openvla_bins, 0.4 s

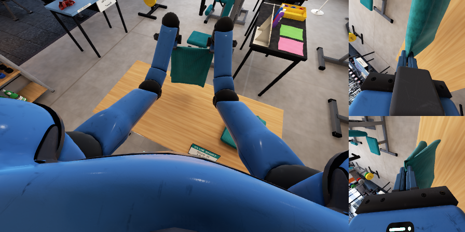R 231 -409 726, 8 -11 99, -13 99 11, 7. L 1 -440 743, 8 -10 99, -13 99 11, 7. Base. Camera 944, 0 -43 -90

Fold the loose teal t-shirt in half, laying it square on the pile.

128 128 128 128 128 128 18 128 128 128 128 128 128 16 103 49 99
